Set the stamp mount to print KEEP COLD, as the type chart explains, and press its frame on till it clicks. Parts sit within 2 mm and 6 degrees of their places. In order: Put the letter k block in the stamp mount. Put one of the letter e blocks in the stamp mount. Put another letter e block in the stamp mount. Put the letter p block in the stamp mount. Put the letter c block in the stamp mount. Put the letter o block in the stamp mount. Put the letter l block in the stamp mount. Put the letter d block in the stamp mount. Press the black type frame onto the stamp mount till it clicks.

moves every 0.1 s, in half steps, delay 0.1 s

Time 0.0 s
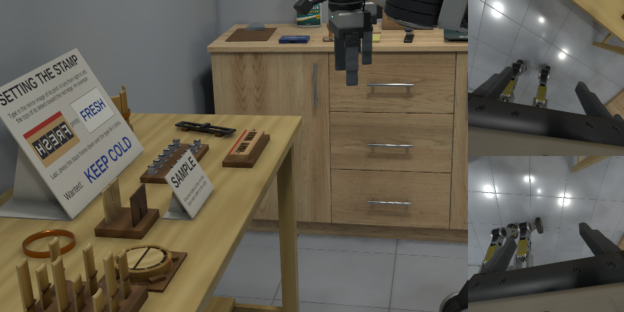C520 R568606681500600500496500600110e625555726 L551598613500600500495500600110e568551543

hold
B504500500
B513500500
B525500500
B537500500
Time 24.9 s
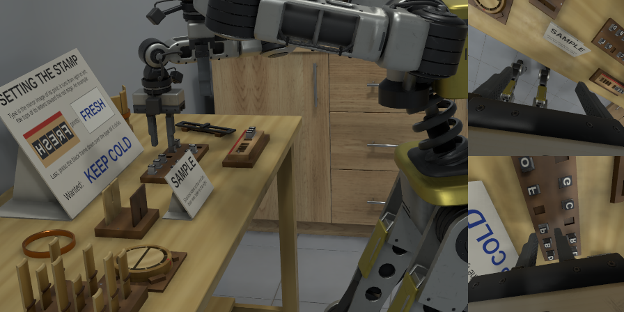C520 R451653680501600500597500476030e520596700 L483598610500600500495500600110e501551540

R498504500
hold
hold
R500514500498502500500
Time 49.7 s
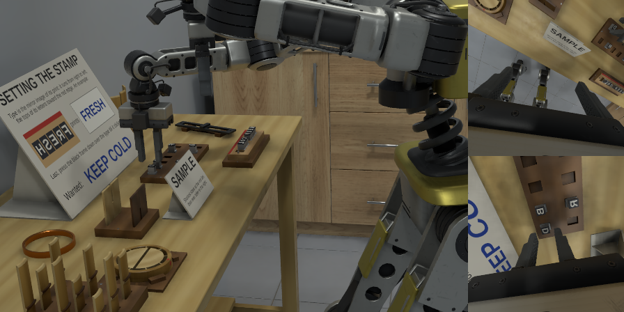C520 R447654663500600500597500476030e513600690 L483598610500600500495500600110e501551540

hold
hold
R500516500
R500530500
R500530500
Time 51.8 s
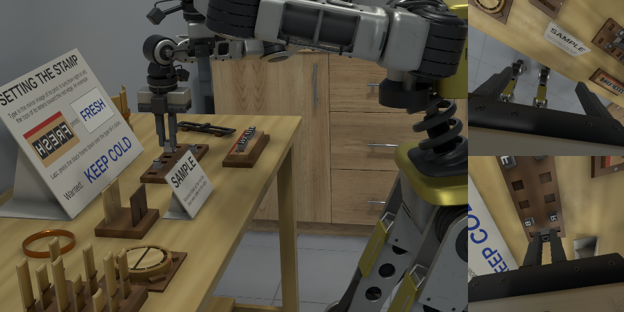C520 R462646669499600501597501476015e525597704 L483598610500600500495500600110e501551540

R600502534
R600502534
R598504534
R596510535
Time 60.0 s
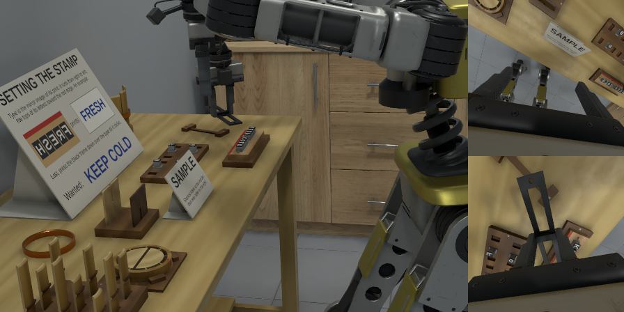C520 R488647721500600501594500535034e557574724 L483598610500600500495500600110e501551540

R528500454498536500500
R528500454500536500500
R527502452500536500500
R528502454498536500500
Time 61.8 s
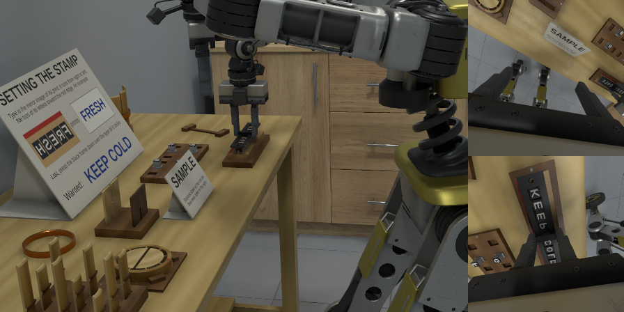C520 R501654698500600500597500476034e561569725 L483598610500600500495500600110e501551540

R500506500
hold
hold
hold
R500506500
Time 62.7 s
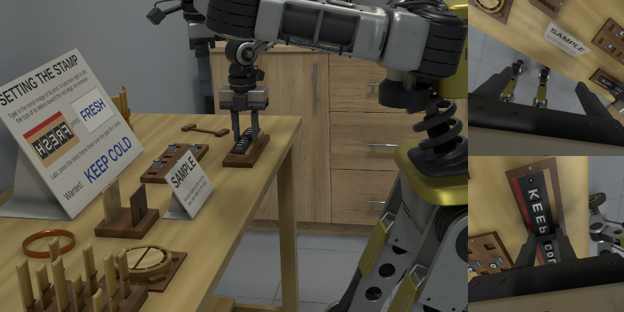C520 R501657698500600500597500476034e560571725 L483598610500600500495500600110e501551540

R500524500
R500528500
R500530500
R500532500
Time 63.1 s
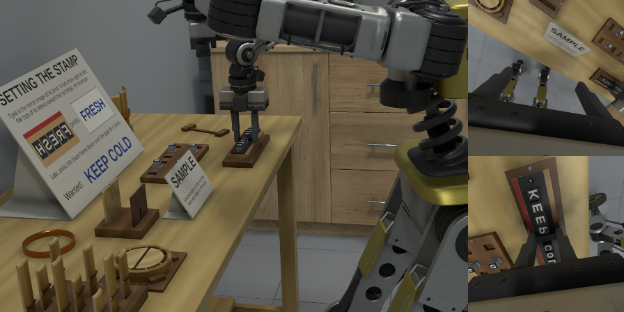C520 R501658699500600501597500476034e560572725 L484598609500600500495500600110e501551540

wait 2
R500520500
R500508500
R500500500
R498494500
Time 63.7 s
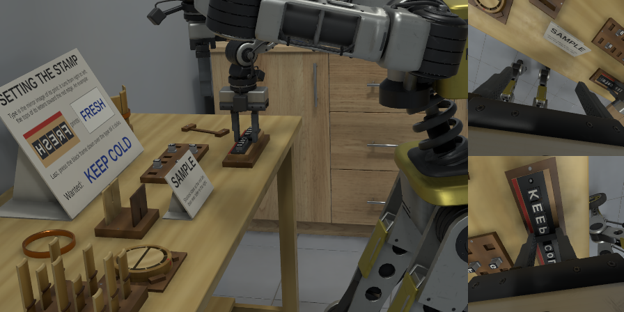C520 R501657699500600500597500476034e560571725 L483599610500600500495500600110e501551540

R498492500
hold
hold
hold
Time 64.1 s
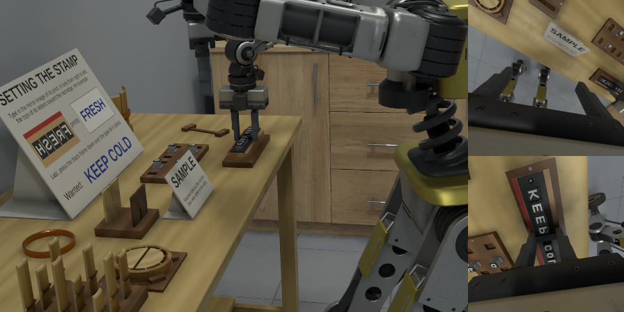C520 R501657699500600500597500476034e561571725 L483598610500600500495500600110e501551540

R500502500
R500506500
R500506500
R500504500500500500519
hold
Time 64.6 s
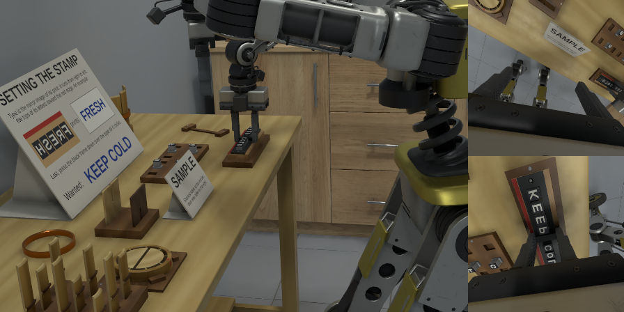C520 R501657699500600500597500476035e560571725 L483598610500600500495500600110e501551540

R500502500
hold
R500496500
R500476500
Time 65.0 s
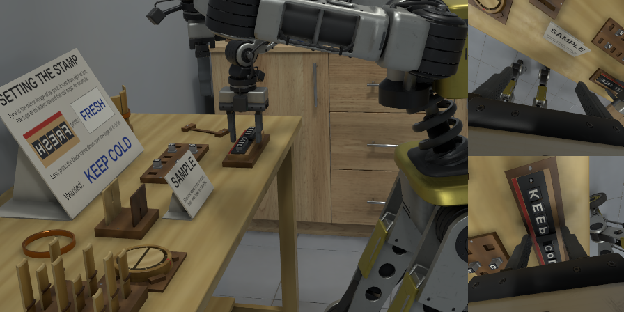C520 R501658699500600500597500476053e560571725 L483598610500600500495500600110e501551540

R500454500
R500434498
R500422500
R502434500
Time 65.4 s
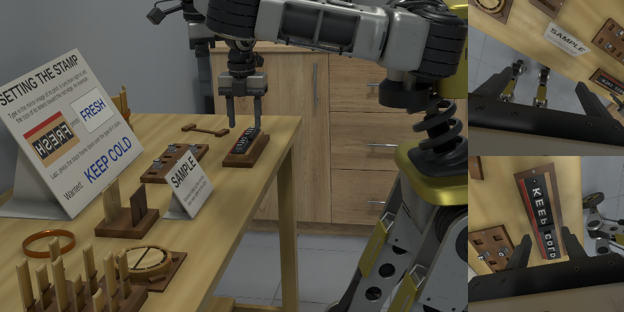C520 R501644698500600500597500476053e563564725 L483598610500600500495500600110e501551540

R500454500
R500476500
hold
hold
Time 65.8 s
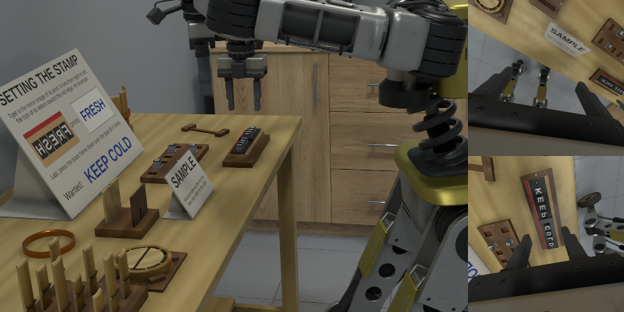C520 R501637698500600500597500476053e565561725 L483598610500600500495500600110e501551540

hold
hold
hold
hold
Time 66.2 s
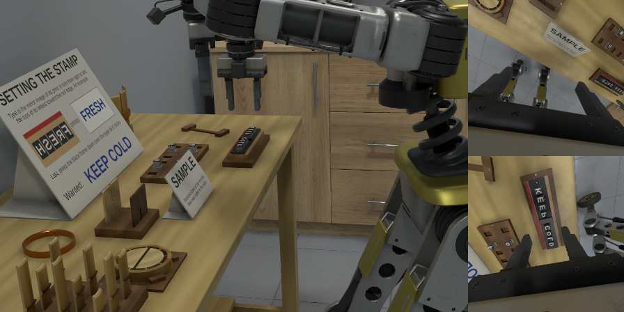C520 R501638698500600500597500476053e565561725 L483598610500600500495500600110e501551540

hold
hold
hold
hold
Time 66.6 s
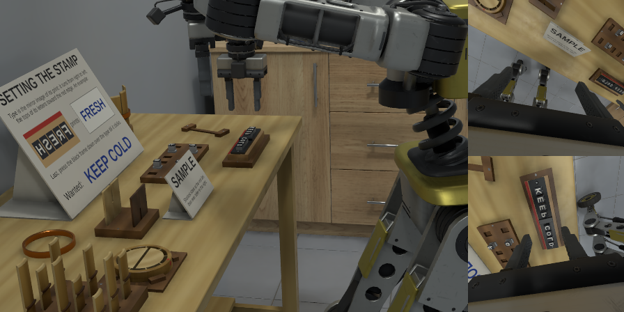C520 R501638698500600500597500476053e565561725 L483598610500600500495500600110e501551540

done
